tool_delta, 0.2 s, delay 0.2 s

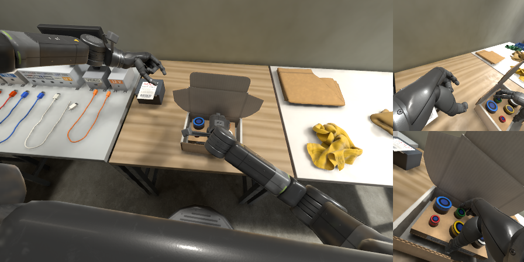R 62 584 374, -6 98 21, 20 -19 96, 96, tips 14 -9 124, 21 104 125, 4 102 126, -12 96 121, -28 97 106. L -144 428 523, 64 71 -29, -42 0 -91, 32, tips 15 -14 124, 14 -79 126, 6 -43 74, -10 -40 66, -21 -39 60. Base. Head 8 57. Camera 1448, 0 84 54, 100 0 0

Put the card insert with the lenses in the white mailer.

R498496521497500500487t502542502i494475504m505481500r500500500l500500499 L500500500500500500501t500501500i500500500m500500499r500500500l500500500 B500500500 E501499
